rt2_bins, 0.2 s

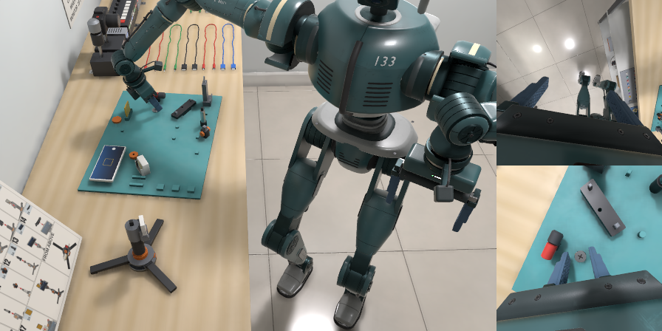R 97 -668 36, -35 15 -93, 40 92 0, 36. L 387 253 372, 0 0 -100, 0 -100 0, 110. Base. Camera 1003 269 1025, -59 -37 -71, -53 85 0

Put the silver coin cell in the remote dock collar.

0 128 128 124 128 128 128 171 128 128 128 128 128 128 0 128 128 128
